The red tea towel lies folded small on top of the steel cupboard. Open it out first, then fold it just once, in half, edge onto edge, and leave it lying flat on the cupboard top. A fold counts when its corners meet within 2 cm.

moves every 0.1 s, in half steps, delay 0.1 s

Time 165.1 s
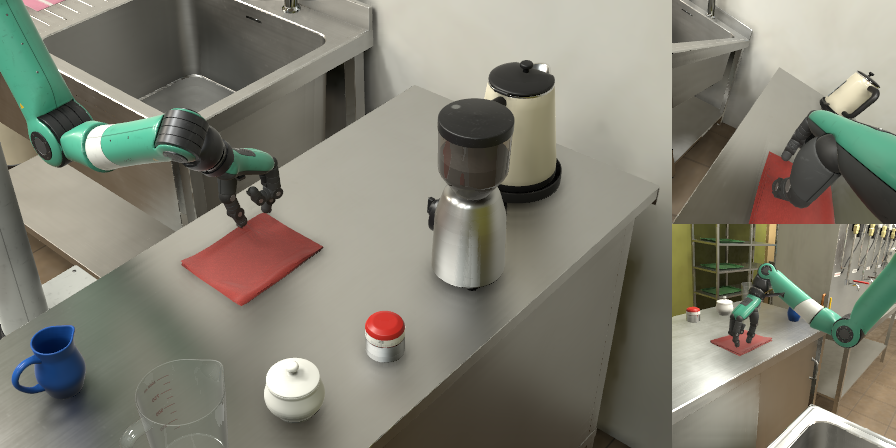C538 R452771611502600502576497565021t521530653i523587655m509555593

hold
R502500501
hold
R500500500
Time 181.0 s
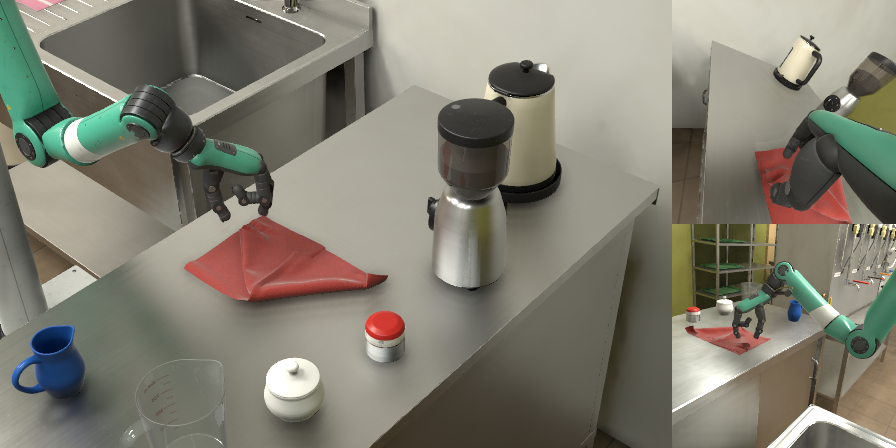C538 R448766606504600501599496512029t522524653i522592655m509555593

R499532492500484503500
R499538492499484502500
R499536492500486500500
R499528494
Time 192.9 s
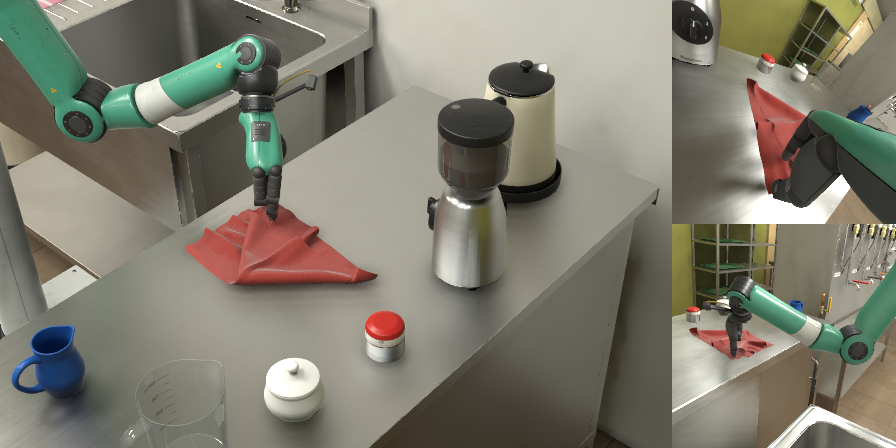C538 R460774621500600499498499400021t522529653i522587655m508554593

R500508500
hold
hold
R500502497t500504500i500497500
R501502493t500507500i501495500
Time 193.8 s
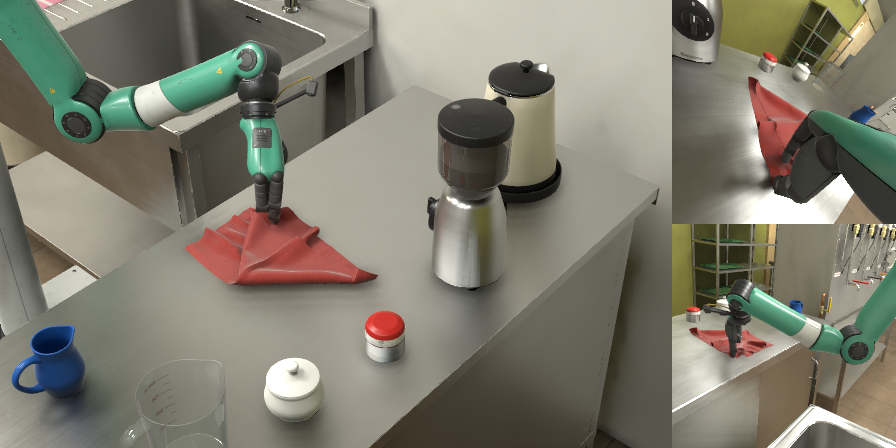C538 R460776619500600499498499400011t522536653i523581655m508554593

R499502492t500505500i500497501
R499504492498500499500t500505500i500496501
R499504492t500505500i500495500
R499504492t500505500i501495500
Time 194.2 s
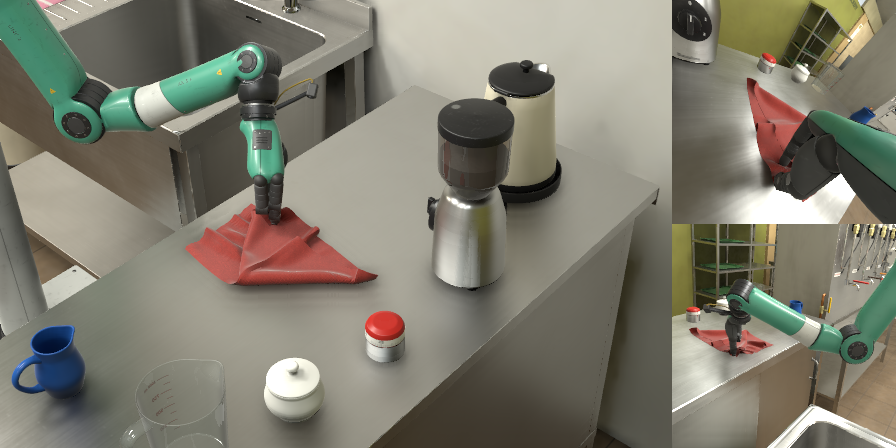C538 R461776617500600497498497400003t521541654i524574655m508554593

Rt500505500i501494500
Rt500506499i500495500
Rt500506500i501495500
Rt500506500i501494499
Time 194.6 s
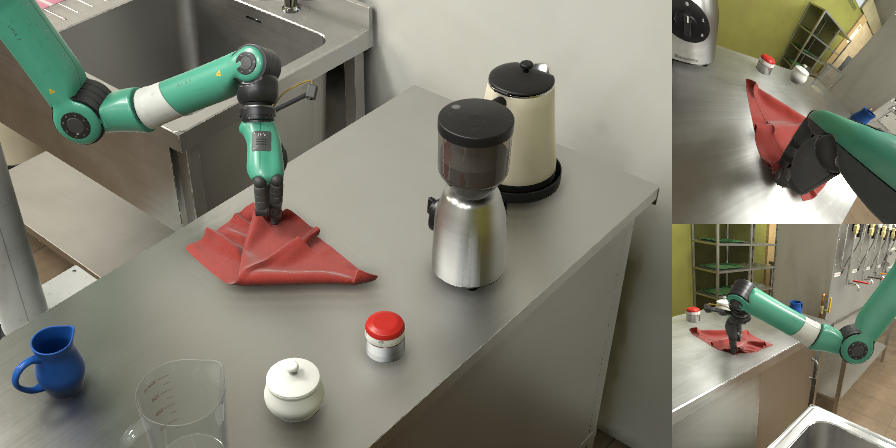C538 R461776616500600497498497400000t521547654i524568656m508554593

Rt500506499i501493498
Ri501495498
R498504499t501510497i502490497m500500498
Rt501515495i502485495m500499496
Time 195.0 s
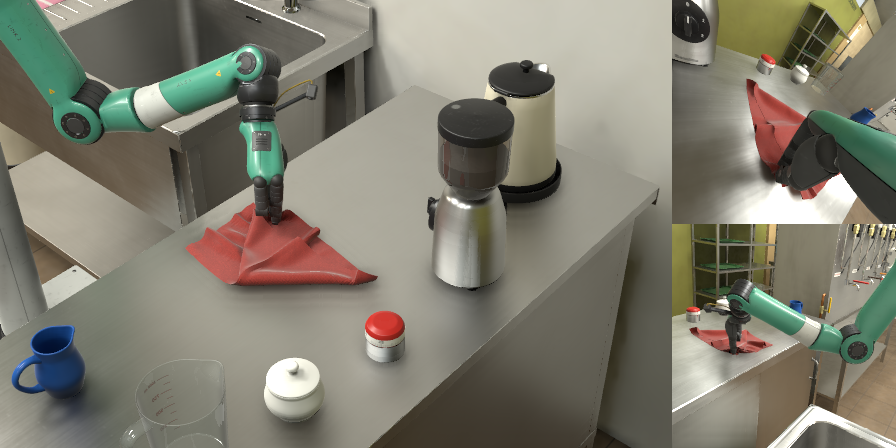C538 R461776616500600497498497400000t521548654i525568656m508554593

Rt501516495i502484495
Rm500500496
R500502500502500501500m500500496
R499486494502494501500i503484495m500500496
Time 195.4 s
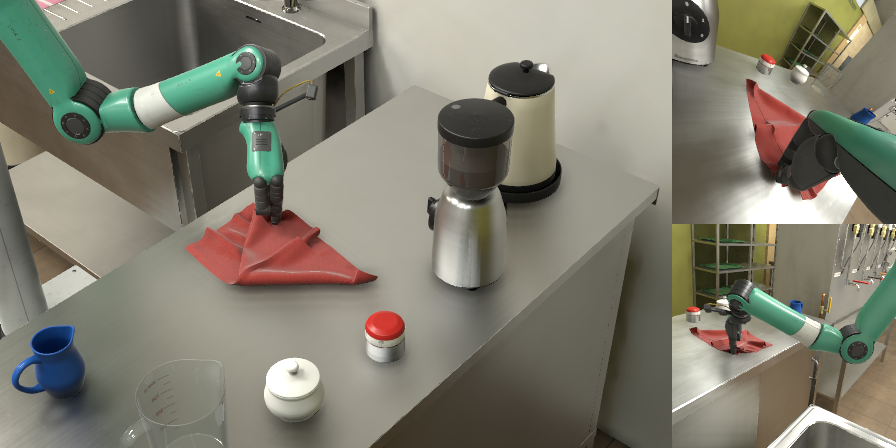C538 R461776616500600497499497400000t521548654i525566656m508553588

R501464486503488500500m500500496
R504454483504488501500m500500496
R504460485504488501500m500500496
R503474490
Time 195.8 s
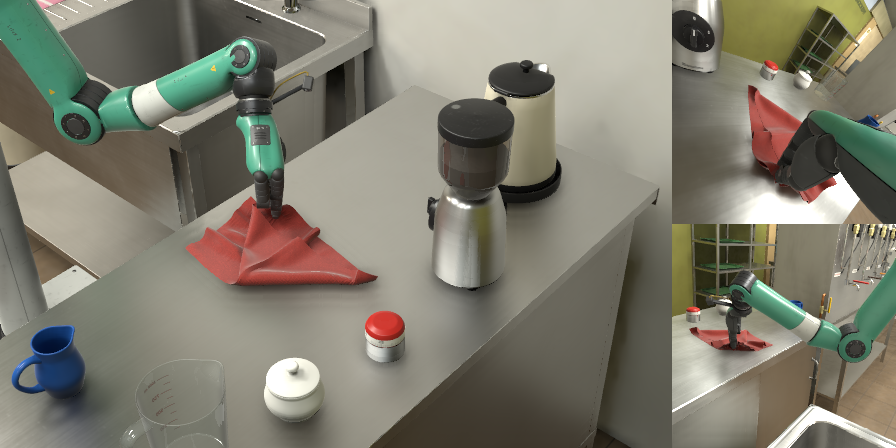C538 R461769614500600500505500400000t521548654i526566656m508554583

R500490497500498500500m500501498
Rm500501498
Rm500502498
hold
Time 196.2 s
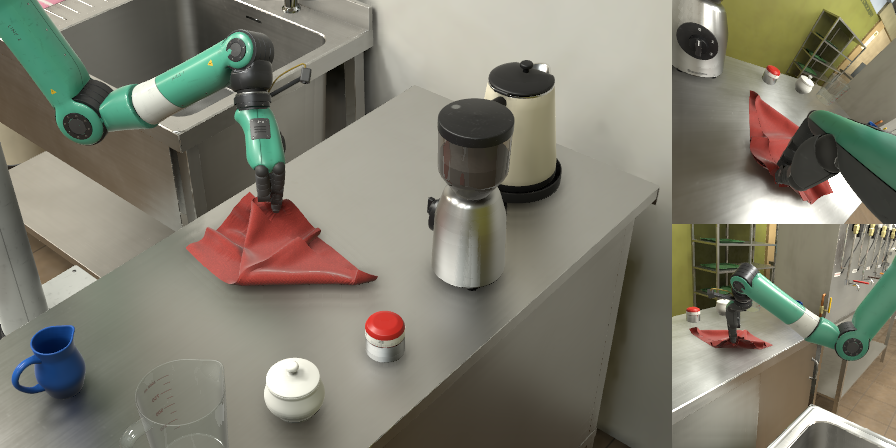C538 R461766613500600500509500400000t522548654i526566656m508555579

hold
hold
R499516507498506499500
R497530513496514499500
R496534515497514500500
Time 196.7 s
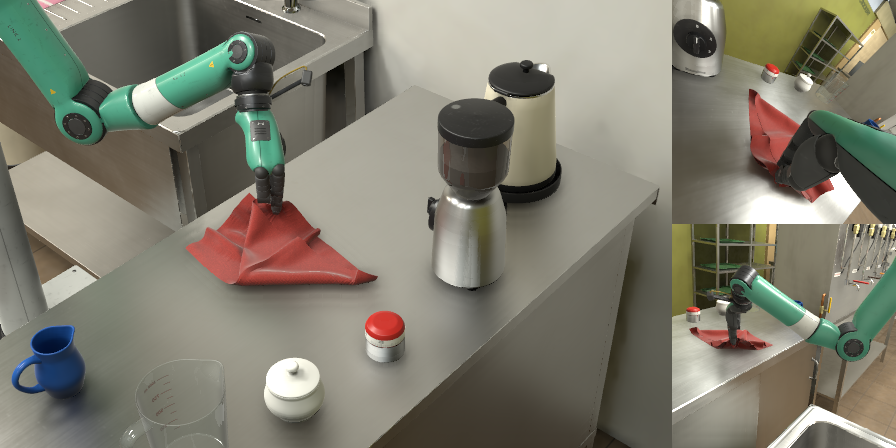C538 R461769614500600500505500400000t522548654i526566656m508556579

R497534513497510500500
R498528509497506500500
R501520506
R500510503
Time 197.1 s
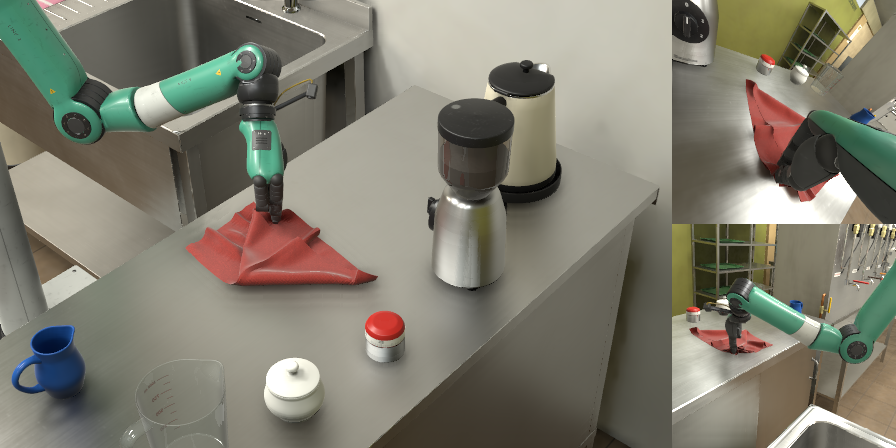C538 R460775616500600497498497400000t522548654i526566656m508556579

hold
hold
R498504506i501485495
R499504514t501507497i500494498m500499503
R499504520t500490499i497515501m500498509
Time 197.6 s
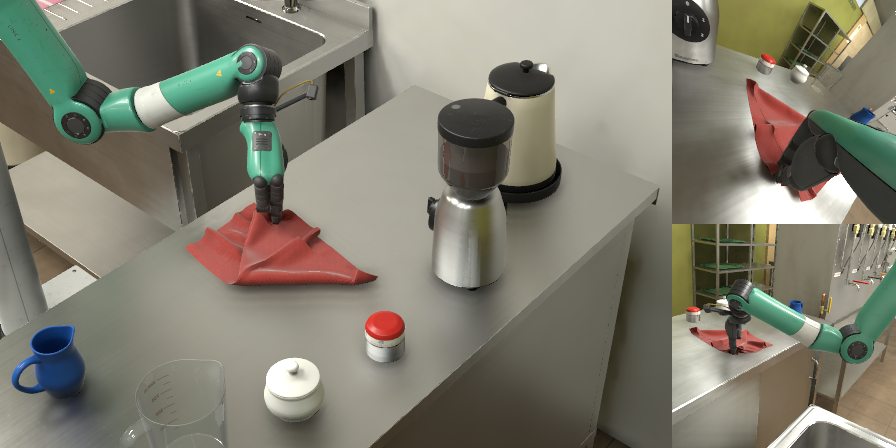C538 R461776617500600497498497400000t521548654i525566656m508556579

R499504520503500500500t501483500i497523500m500499509
R499502520t501476499i497526499m500500508
R499504517t500483499i497524497m500500507
R498504509502500501500t500491499i499516497m500499504
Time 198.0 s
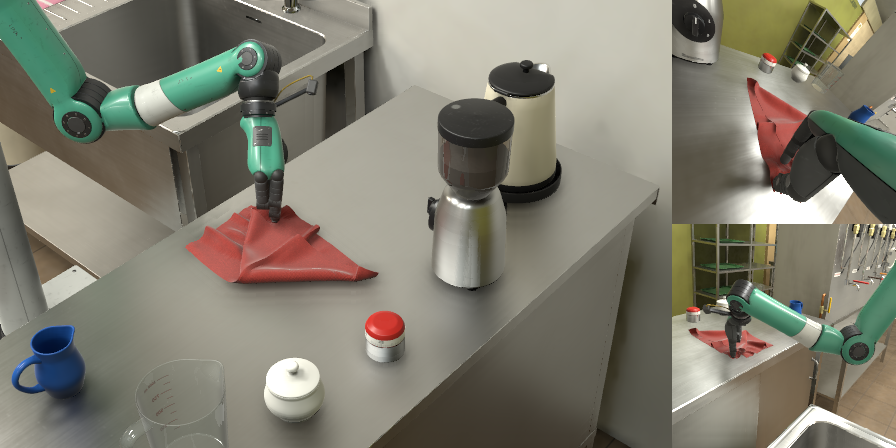C538 R461776621501600498498498400016t522533654i523584655m508554588

R499500502t499496500m500500503
R500492500t500497500i500501500
R500484500t500507500i500497502m500501500
R500474500t501516498i501488501m500500497
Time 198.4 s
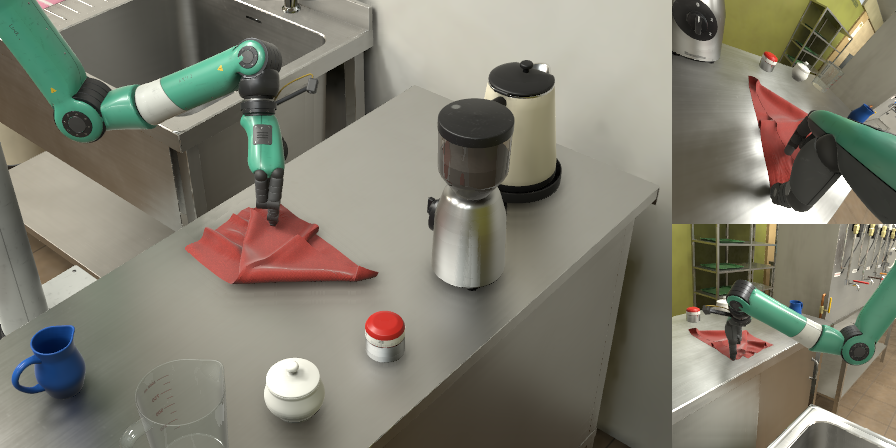C538 R460775622500600499498499400033t521524653i521599653m508554593

R500468500t502526495i503479498m500499496
R500478500t500494501i500498501m500500501
Rt499486502i499504501
hold
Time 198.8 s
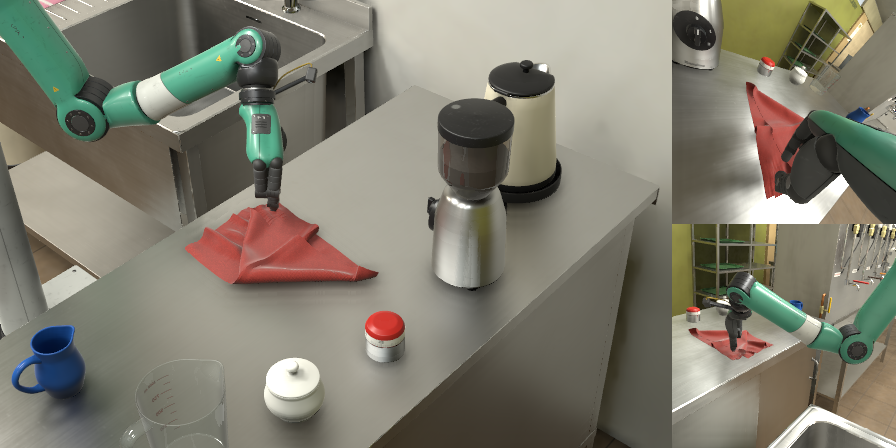C538 R460770622500600499498499400006t523542650i523583653m509553590

hold
R498496496500484500500t500497500i500501500
R495494493500468500500t500497500i499503500
R494496495500464500500
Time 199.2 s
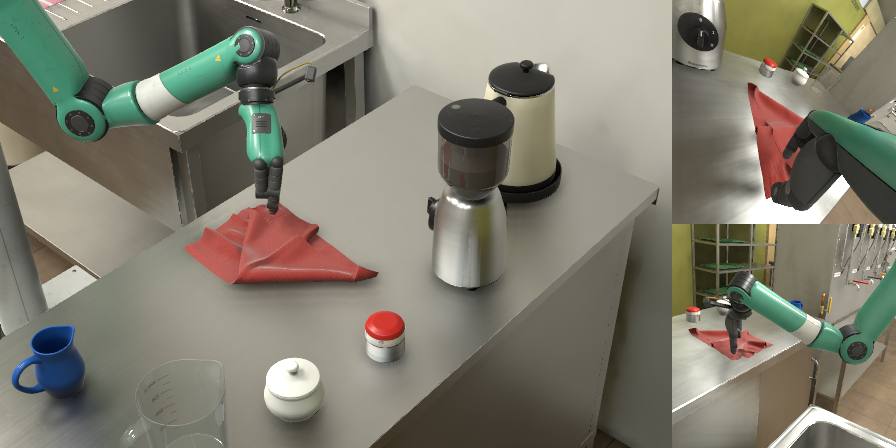C538 R460770622500600499503499400028t521525653i522591655m508554593

R494498498500464500500
R494496498500464500500
R495496496500464500500
R495498496500464500500
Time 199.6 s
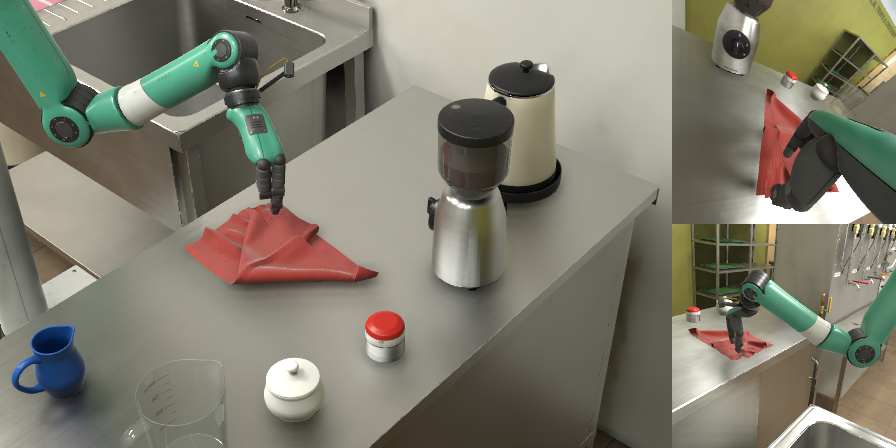C538 R459769621500600499531499405031t521522653i521594655m508554593

R495498496501464498500
R495498496501464498500
R495496496500464500500
R495498496500464500500
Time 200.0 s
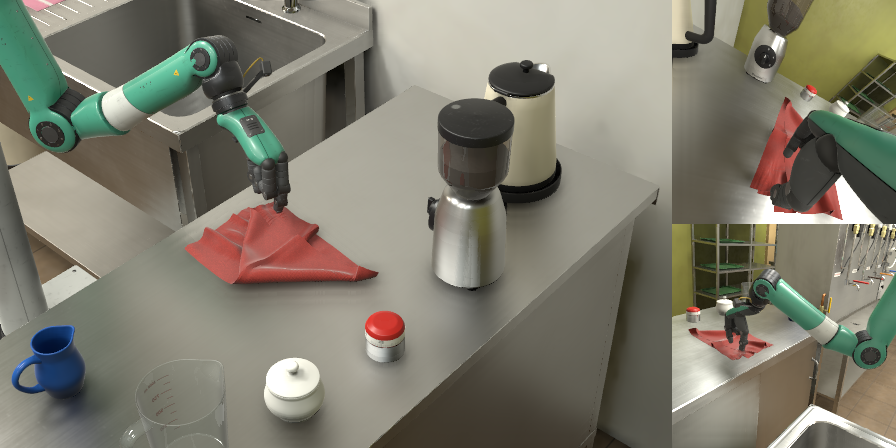C538 R458768620500600499557499418031t521522653i521594655m508554593

R495500496500466500500
R495498496500466500500
R497498498501464498500
R497500495501464498500
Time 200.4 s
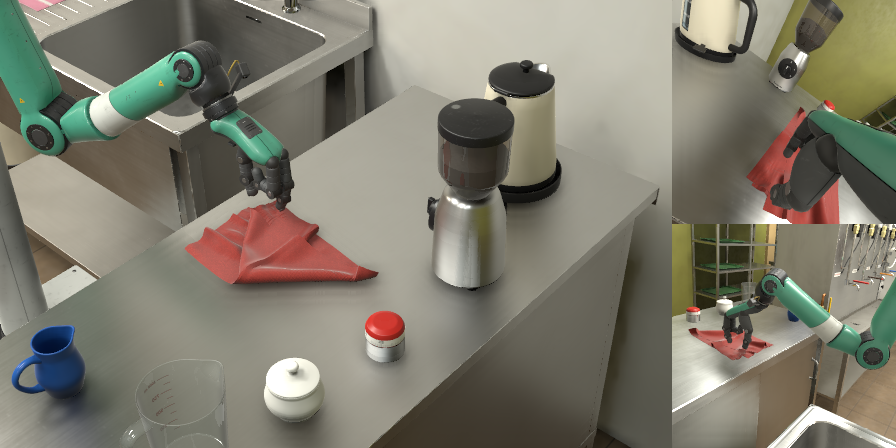C538 R457768620500600499577499436032t521522653i521594655m508554593

R495500496502464501500
R497500498502464501500
R497502498500464500500
R495502496500464500500
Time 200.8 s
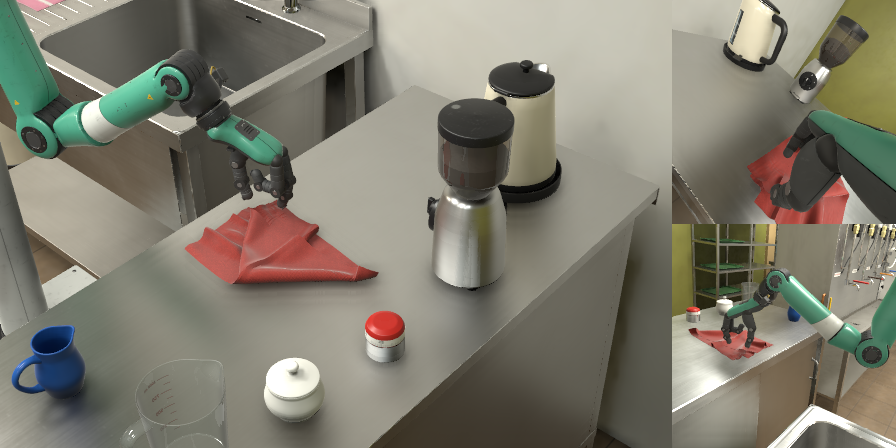C538 R457768619500600499592499461032t521522653i521594655m508554593

R495500496501464498500
R497502495503464500500
R497502495502466501500
R498502496500466500500
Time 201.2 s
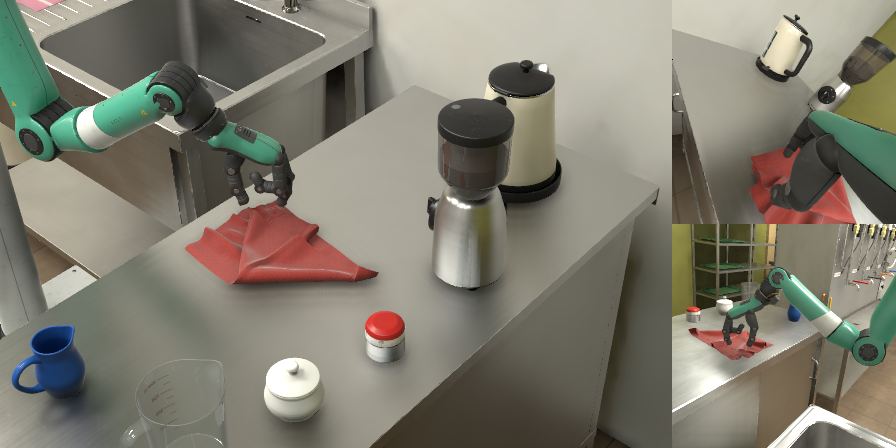C538 R456768618501600500599499489032t521522653i521594655m508554593

R496504499500464500500
R495504496500464500500
R495504496502464501500
R497504495502464501500
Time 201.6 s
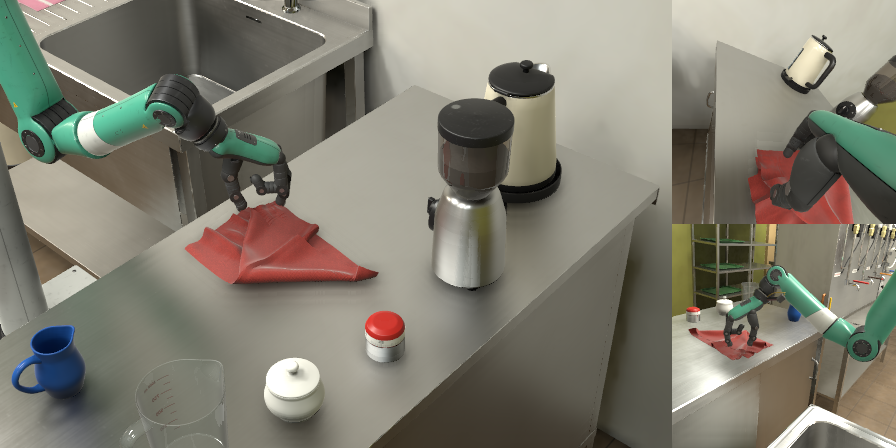C538 R455769617501600499599499516032t521522653i521594655m508554593

R497506495500466500500
R492518494502478501500
R491528493502488501500
R494530495
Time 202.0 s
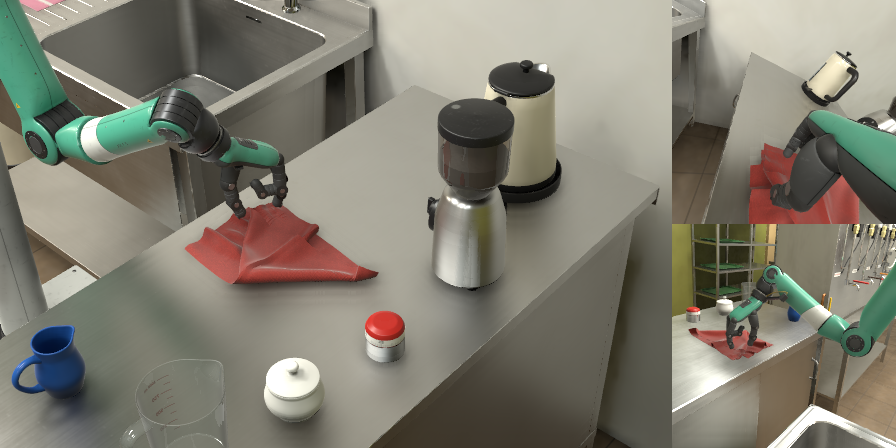C538 R454771616501600500592499539032t521522653i521594655m508554593

R497524498
R498512499
hold
hold
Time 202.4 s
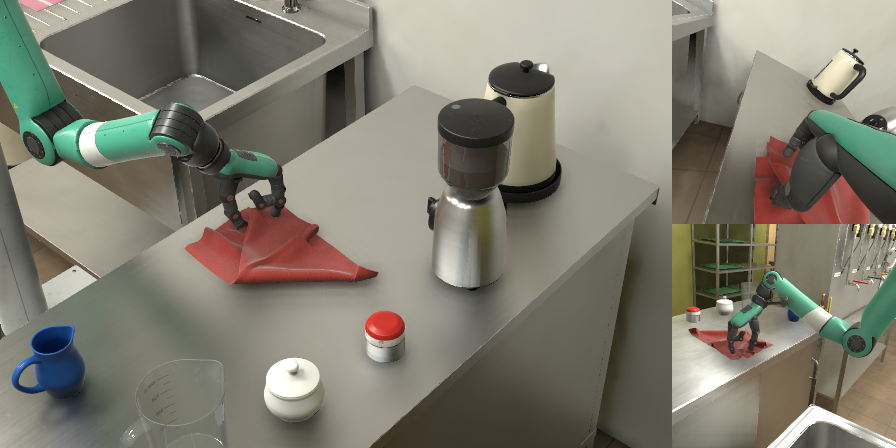C538 R453776615500600500591499541031t521522653i521594655m508554593

R507504501499508502500t500498500i500501500
R514504498499514502500t500491500i500507500
R518506499499518502500t500484500i500515500
R521506499500520500500t500478499i500523499
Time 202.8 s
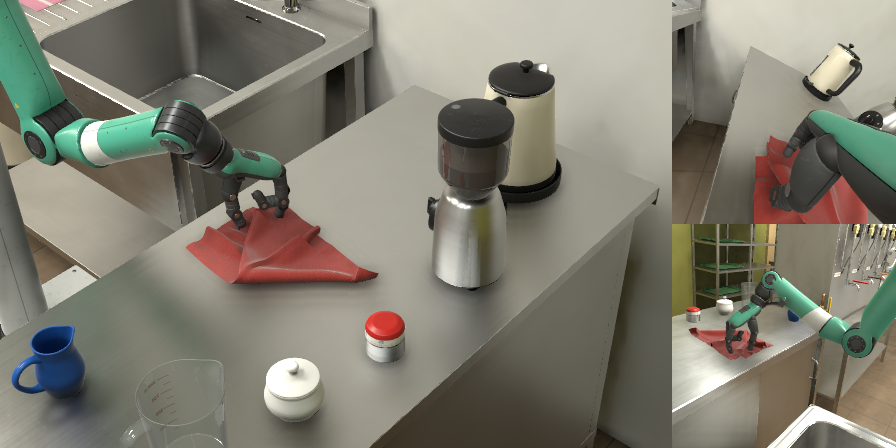C538 R455776615500600500594500535037t521518653i522596655m508554593

R521506499500518500500t501473498i501529498
R520504501500514500500t501472497i501528497
R516502500500510500500t501479497i501521496
R510498500500506497500t501489497i500502500
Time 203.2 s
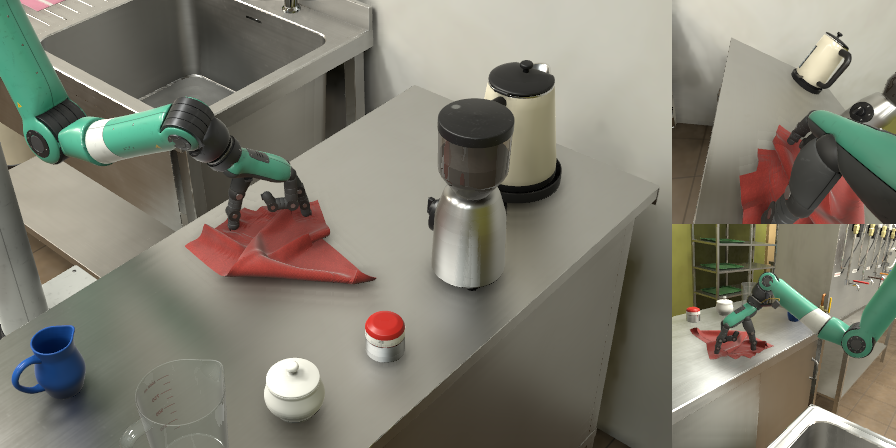C538 R459777615500600500597500524086t522486651i522631652m508554593

R506492499t500506502
R502482501500502500500t500526506i500481505m500500497
R500470500t499539506i500473505m500499496
R500466500t499504501i499499500m500500501
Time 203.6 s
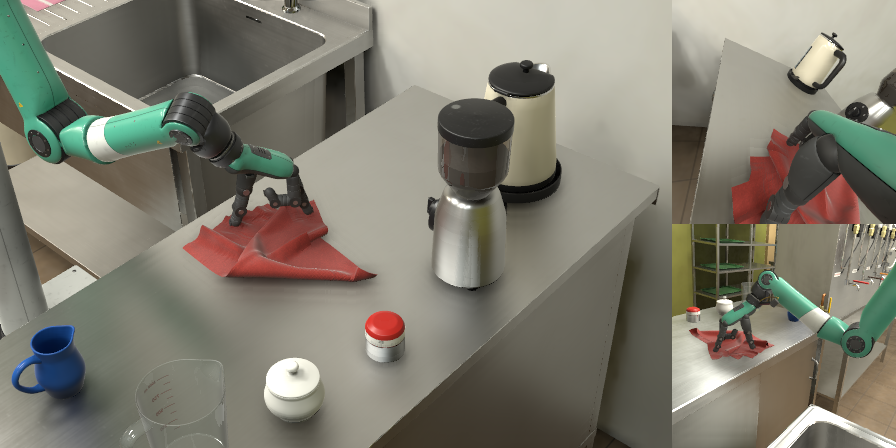C538 R460774615500600500598500521071t522495654i522618656m508554591

R500478500t500496499i499504499m500500502
Rt500501500i500497500m500501499
R500500500t500495499i500508498m500500501
Rt500505501i500501500m500500498
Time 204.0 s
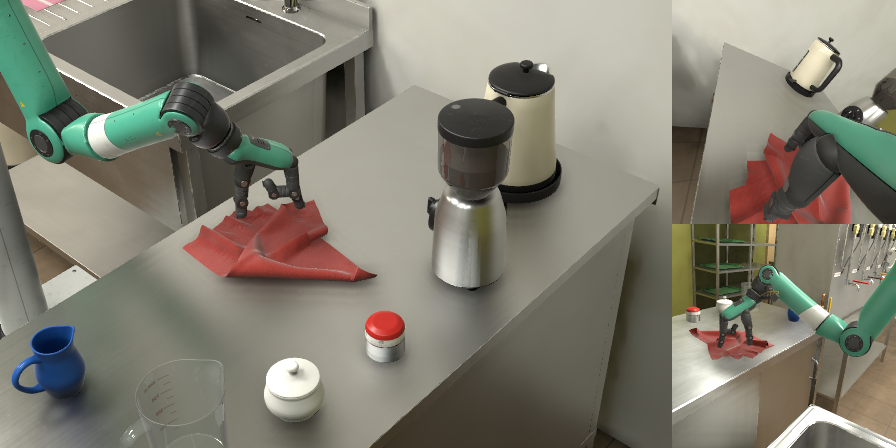C538 R460770615500600500598500521055t521504656i522605658m509555591

R501498498500502500500t500489497i499518496m500500502
R506496502500514500500t500498498i499506497
R511492506500528500500t500502498i499500497
R511492506500536500500t500508499i500496498
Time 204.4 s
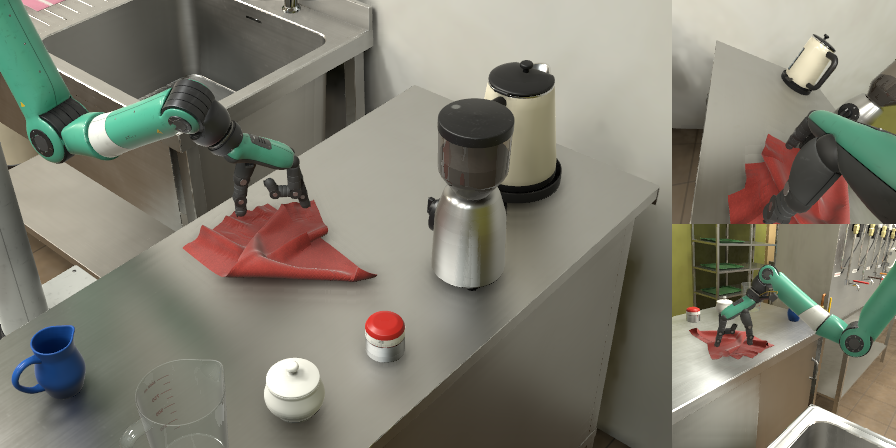C538 R461769615500600500599500514066t521499654i521616656m509554592

R509492505498536499500t500510500i500494499
R508492503498536499500t500510500i500490500
R508494503498536499500t500511500i500488500
R508494503500534500500t500509500i500489500
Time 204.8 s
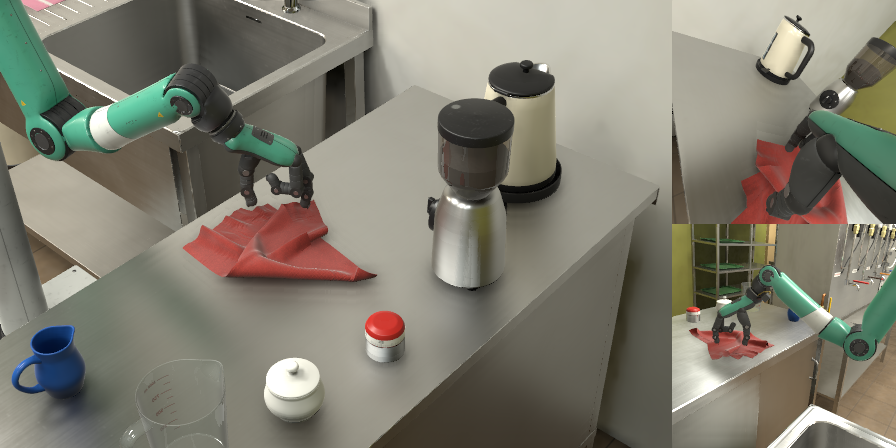C538 R463768616501600500599499485049t522511654i521605655m509554593

R509494505500534500500t500509500i501488500
R509494505498536499500t500509500i501488500
R506496505498536499500t500509500i501494500
R508496503500534500500t500509500i500495500
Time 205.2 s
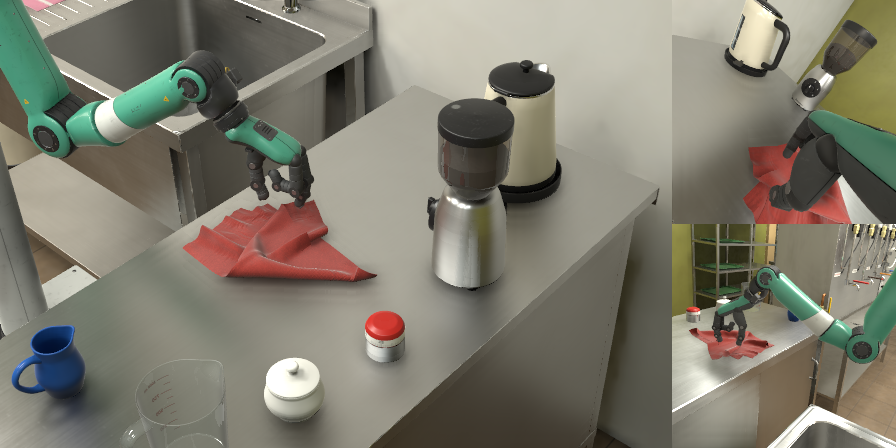C538 R465767617501600500591499459030t522522654i522591655m509554593

R508496503499534502500t500504499i500493499
R508496503497536500500t501514497i502481496m500500497
R508498503498536499500t500500499i500499500m500500501
R508498503500534500500t501509499i501494499m500500499
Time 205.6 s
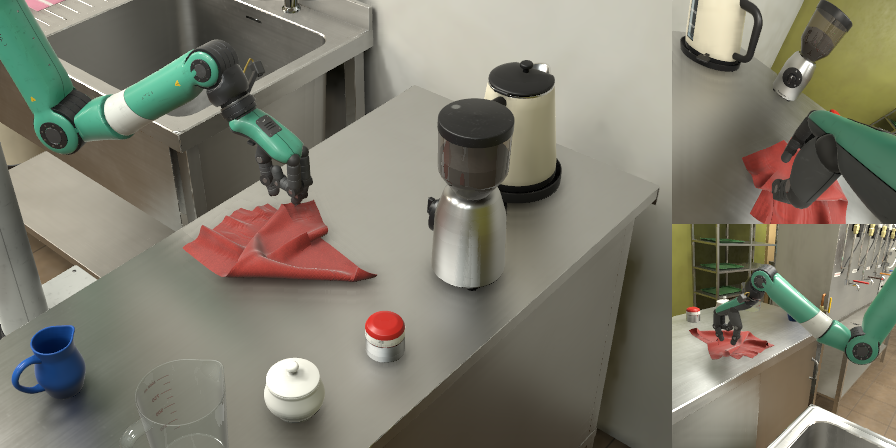C538 R467766618501600499576499435013t522533652i524578653m509554591

R508498503500534500500t499495501i498509502m500500502
R506500505499534502500i499506501
R509498505499534502500t499495501
R509500505500536500500
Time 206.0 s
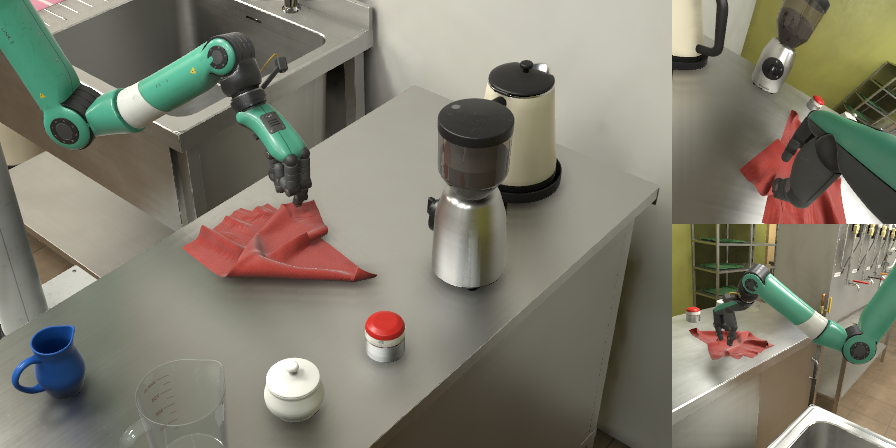C538 R468766619500600499556499417019t522530653i522586655m509554593

R508500503500536500500
R508502503500534500500
R509502505499534502500
R509502505499536502500
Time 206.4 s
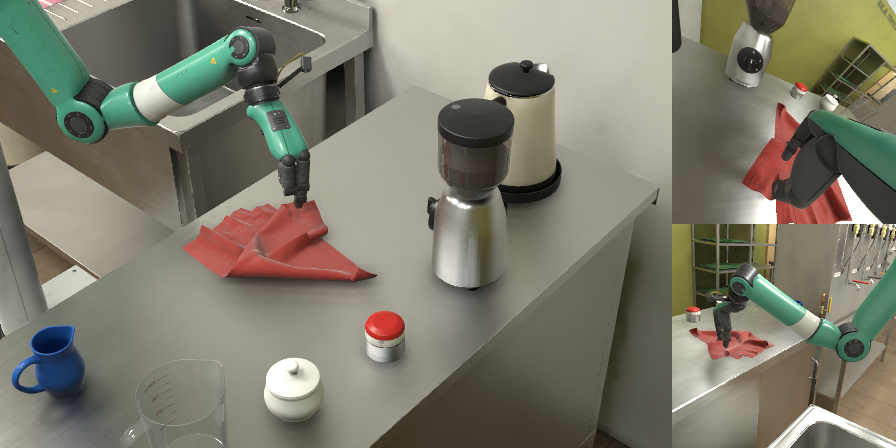C538 R470766619501600499531499405021t521529653i522587655m509554593

R509502505500536500500
R508504503500534500500
R509504505500534500500
R512506504500536500500
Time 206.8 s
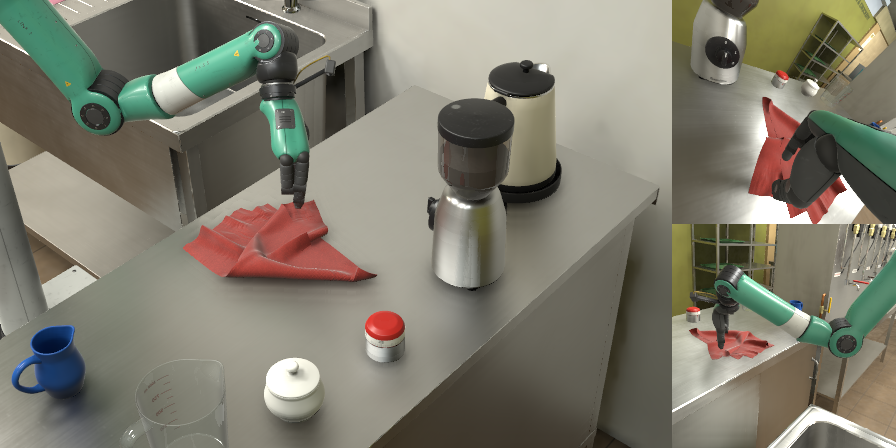C538 R472767621500600499504499400021t521529653i522587655m509554593

R512506504499534502500
R515508507499526502500
R518510509500518500500
R513508506500510500500
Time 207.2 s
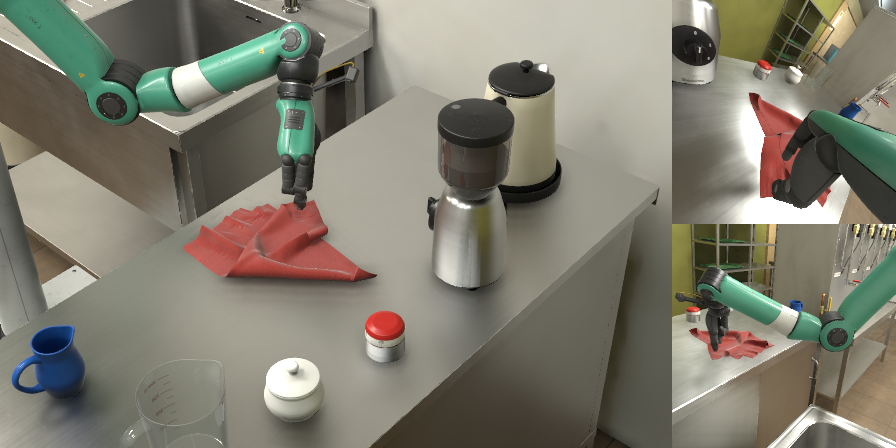C538 R475769622500600498480498402021t521529653i522587655m509554593

hold
hold
R498510499
R500520500501500498500
